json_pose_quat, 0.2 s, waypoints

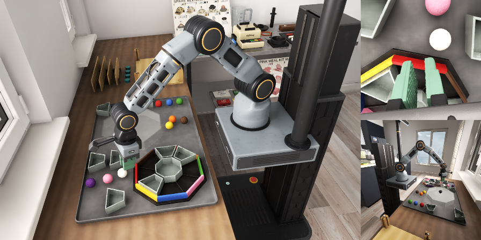R 547 181 85, 11 5 -99, 39 -92 0, 14. Base. Camera 419 869 753, -7 -80 -59, -99 12 -5
{"arm": {"position": [0.547, 0.181, 0.085], "rotation": [0.014, -0.979, -0.197, -0.057], "gripper": 0.014}, "base": [0.000, 0.000, 0.000]}

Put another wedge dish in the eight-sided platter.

{"arm": {"position": [0.601, 0.151, 0.084], "rotation": [0.007, -0.980, -0.195, -0.031]}}
